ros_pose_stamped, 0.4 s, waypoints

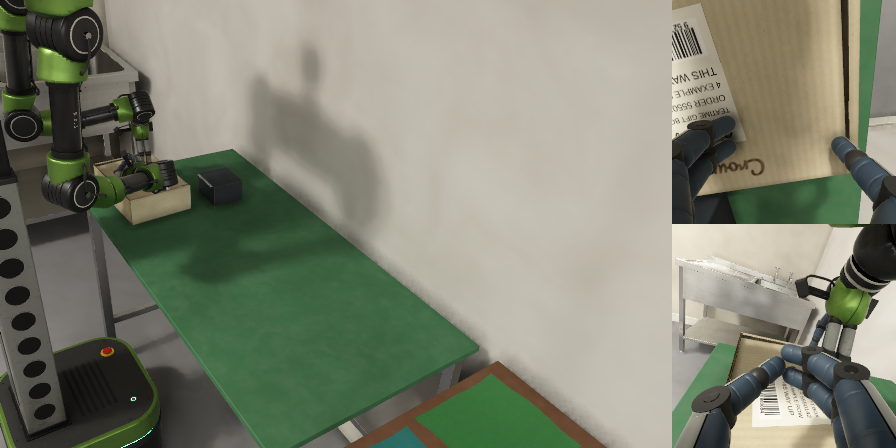R 293 131 162, 13 98 -12, 91 -7 40, 0, tips 0 -7 145, 12 6 146, -12 5 147. L 387 250 107, 1 2 -100, 19 98 3, 85, tips 0 52 145, 12 -51 146, -12 -50 147. Base. Camera -263 -1655 1071, 54 66 -52, 81 -58 9
right_pose: {position: {x: 0.2931, y: 0.1311, z: 0.1617}, orientation: {x: -0.448, y: -0.601, z: -0.577, w: 0.324}}
right_gripper: {position: 0.0000}
right_thumb: {thumb_x: 0.0000, thumb_y: -0.0074, thumb_z: 0.1452}
right_index: {index_x: 0.0115, index_y: 0.0059, index_z: 0.1464}
right_middle: {middle_x: -0.0115, middle_y: 0.0053, middle_z: 0.1466}
left_pose: {position: {x: 0.3870, y: 0.2505, z: 0.1070}, orientation: {x: 0.094, y: 0.995, z: 0.012, w: 0.004}}
left_gripper: {position: 0.0854}
left_thumb: {thumb_x: 0.0000, thumb_y: 0.0518, thumb_z: 0.1455}
left_index: {index_x: 0.0115, index_y: -0.0508, index_z: 0.1463}
left_middle: {middle_x: -0.0115, middle_y: -0.0505, middle_z: 0.1465}
base: {forward: 0.0000, left: 0.0000, turn_left: 0.000}

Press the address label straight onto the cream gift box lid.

right_pose: {position: {x: 0.3104, y: 0.0927, z: 0.1657}, orientation: {x: -0.544, y: -0.594, z: -0.504, w: 0.311}}
right_gripper: {position: 0.0004}
right_thumb: {thumb_x: 0.0000, thumb_y: 0.0084, thumb_z: 0.1366}
right_index: {index_x: 0.0115, index_y: -0.0064, index_z: 0.1408}
right_middle: {middle_x: -0.0115, middle_y: -0.0084, middle_z: 0.1406}
left_pose: {position: {x: 0.3867, y: 0.2507, z: 0.1032}, orientation: {x: 0.094, y: 0.995, z: 0.019, w: 0.002}}
left_gripper: {position: 0.0852}
left_thumb: {thumb_x: 0.0000, thumb_y: 0.0516, thumb_z: 0.1455}
left_index: {index_x: 0.0115, index_y: -0.0510, index_z: 0.1469}
left_middle: {middle_x: -0.0115, middle_y: -0.0507, middle_z: 0.1481}
base: {forward: 0.0002, left: -0.0001, turn_left: 0.000}
